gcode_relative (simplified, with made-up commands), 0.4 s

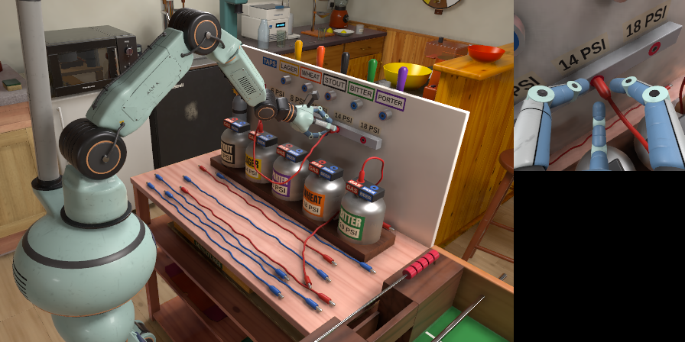R 746 -56 288, 86 -32 -40, -51 -57 -65, 31, tips 0 -23 146, 21 12 146, -20 11 146. Base. Camera -305 -945 844, 57 67 -47, 78 -63 3

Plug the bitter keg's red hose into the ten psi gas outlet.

G91 G1 X-21.0 Y3.5 Z11.8 A0.0 B-0.2 C-0.5 S35.2
